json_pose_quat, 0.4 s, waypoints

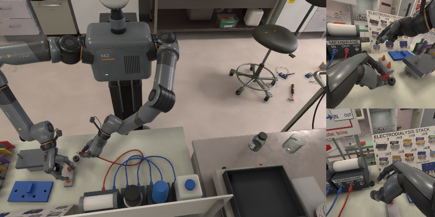R 495 -279 983, 28 62 -74, 91 -42 0, 19, tips 26 20 124, 26 72 125, 6 40 65, -13 38 59. L 369 -231 916, -10 -68 -73, -99 13 1, 0, tips 22 -34 125, 25 -60 126, 6 -40 65, -13 -38 59. Base. Camera 918 36 1937, -61 14 -78, 15 99 6
{"right": {"position": [0.495, -0.279, 0.983], "rotation": [0.197, -0.786, -0.500, -0.306], "gripper": 0.019, "thumb": [0.026, 0.020, 0.124], "index": [0.026, 0.072, 0.125], "middle": [0.006, 0.040, 0.065], "ring": [-0.013, 0.038, 0.059]}, "left": {"position": [0.369, -0.231, 0.916], "rotation": [0.278, 0.613, -0.699, 0.240], "gripper": 0.000, "thumb": [0.022, -0.034, 0.125], "index": [0.025, -0.060, 0.126], "middle": [0.006, -0.040, 0.065], "ring": [-0.013, -0.038, 0.059]}, "base": [0.000, 0.000, 0.000]}

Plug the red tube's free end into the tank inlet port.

{"right": {"position": [0.495, -0.280, 0.983], "rotation": [0.196, -0.788, -0.497, -0.307], "gripper": 0.021, "index": [0.026, 0.073, 0.124]}, "left": {"position": [0.346, -0.234, 0.989], "rotation": [0.244, 0.695, -0.621, 0.267], "thumb": [0.029, -0.043, 0.124], "index": [0.024, -0.053, 0.123], "middle": [0.006, -0.039, 0.066], "ring": [-0.013, -0.038, 0.060]}, "base": [0.000, 0.000, -0.001]}
